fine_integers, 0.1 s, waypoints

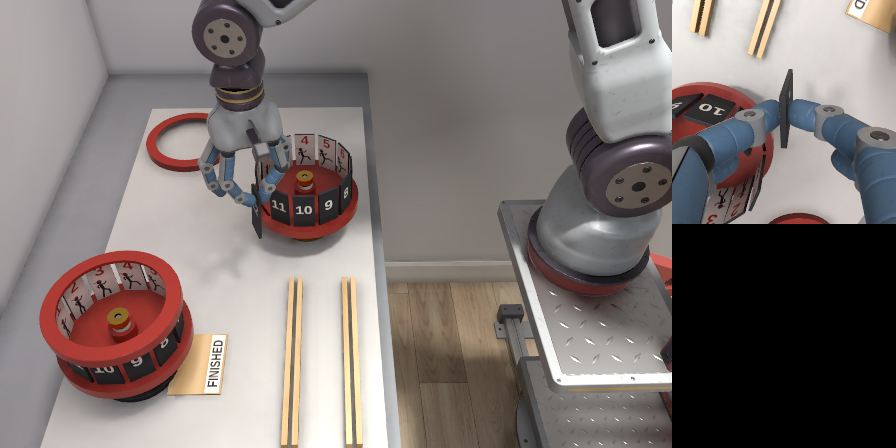R 777 -29 218, 0 0 -100, 93 37 0, 0, tips 18 -7 147, 18 9 146, -18 41 147, -18 -41 146. Base. Camera 677 619 807, -2 -70 -72, -100 3 0
77732,-2876,21808,-17542,-25993,-8,21,1848,-695,14716,1842,926,14643,-1842,4121,14664,-1842,-4079,14636,0,0,0

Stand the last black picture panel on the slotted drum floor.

79052,-9339,24027,-16268,-26885,26,0,1848,-331,14586,1842,264,14346,-1842,4122,14658,-1842,-4128,14656,-70,-31,-1
